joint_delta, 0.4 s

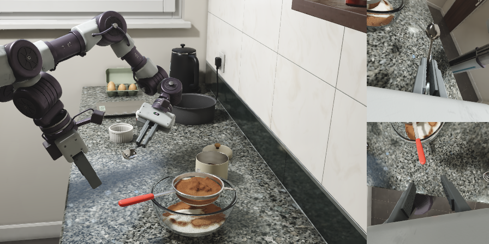R joints 110 3 -88 99 -68 6 -54, 475 147 195, 18 39 -90, 91 -42 0, 59. L joints -24 113 -44 84 46 76 -87, 335 472 118, 12 -84 -53, -91 -30 28, 9. Torso joints 737. Camera 1146 -459 669, -54 76 -36, 81 58 2

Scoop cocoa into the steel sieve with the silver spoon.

R500499500499500500500500 L319538532490543406291491
